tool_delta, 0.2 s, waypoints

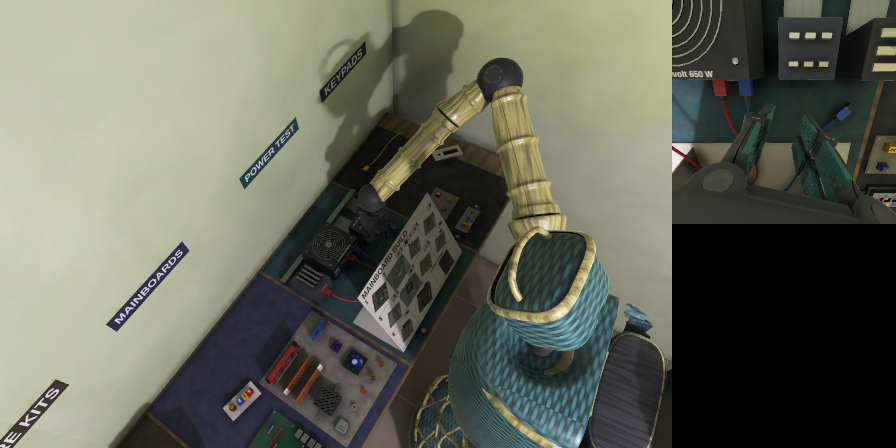R -22 1419 821, 1 100 -2, 78 0 63, 35. Base. Camera 1513, -10 85 53, 99 11 0

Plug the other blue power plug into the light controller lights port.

R503528501500500517503 B500500500
